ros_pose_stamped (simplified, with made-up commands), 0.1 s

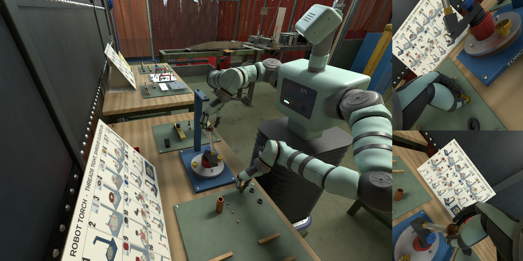R 521 9 243, -2 -3 -100, 99 10 -3, 30, tips 13 18 104, 20 60 105, 6 61 105. L 433 168 28, 0 0 -100, -100 -1 0, 2, tips 13 -33 104, 20 -51 106, 5 -45 105. Base. Camera 781 569 624, -28 -79 -55, -95 32 1
right_pose: {position: {x: 0.5210, y: 0.0094, z: 0.2433}, orientation: {x: 0.669, y: 0.743, z: -0.019, w: 0.002}}
right_gripper: {position: 0.0296}
right_thumb: {thumb_x: 0.0126, thumb_y: 0.0183, thumb_z: 0.1045}
right_index: {index_x: 0.0195, index_y: 0.0600, index_z: 0.1050}
right_middle: {middle_x: 0.0057, middle_y: 0.0611, middle_z: 0.1051}
left_pose: {position: {x: 0.4329, y: 0.1676, z: 0.0278}, orientation: {x: 0.712, y: -0.702, z: 0.000, w: 0.000}}
left_gripper: {position: 0.0022}
left_thumb: {thumb_x: 0.0132, thumb_y: -0.0333, thumb_z: 0.1038}
left_index: {index_x: 0.0202, index_y: -0.0511, index_z: 0.1056}
left_middle: {middle_x: 0.0049, middle_y: -0.0451, middle_z: 0.1046}
base: {forward: 0.0000, left: 0.0000, turn_left: 0.000}

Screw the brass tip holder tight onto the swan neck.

right_pose: {position: {x: 0.5204, y: 0.0095, z: 0.2436}, orientation: {x: 0.669, y: 0.743, z: -0.019, w: 0.002}}
right_gripper: {position: 0.0293}
right_thumb: {thumb_x: 0.0128, thumb_y: 0.0185, thumb_z: 0.1045}
right_index: {index_x: 0.0196, index_y: 0.0598, index_z: 0.1050}
right_middle: {middle_x: 0.0058, middle_y: 0.0603, middle_z: 0.1051}
left_pose: {position: {x: 0.4330, y: 0.1679, z: 0.0302}, orientation: {x: 0.712, y: -0.702, z: 0.000, w: 0.000}}
left_gripper: {position: 0.0000}
left_thumb: {thumb_x: 0.0137, thumb_y: -0.0409, thumb_z: 0.1010}
left_index: {index_x: 0.0182, index_y: -0.0421, index_z: 0.1026}
left_middle: {middle_x: 0.0046, middle_y: -0.0420, middle_z: 0.1036}
